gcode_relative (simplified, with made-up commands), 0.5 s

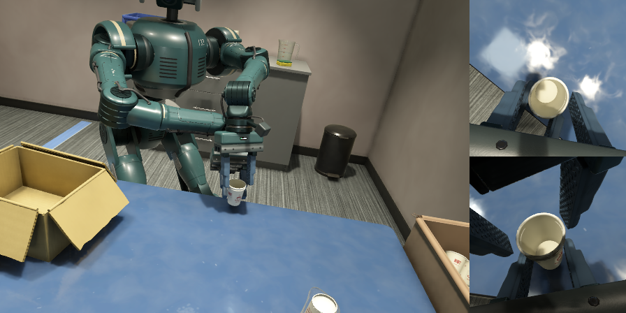R 587 -129 45, 72 -42 -56, -50 -87 1, 37. L 595 -131 86, 29 -9 -95, -28 -96 1, 54. Camera 1135 -669 511, -65 62 -43, 63 76 14

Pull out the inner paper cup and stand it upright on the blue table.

T1 G91 G1 X0.0 Y0.0 Z0.0 A0.0 B0.0 C0.0 S33.6
T2 G91 G1 X-1.6 Y-0.1 Z2.8 A-0.4 B-0.3 C-0.1 S44.9
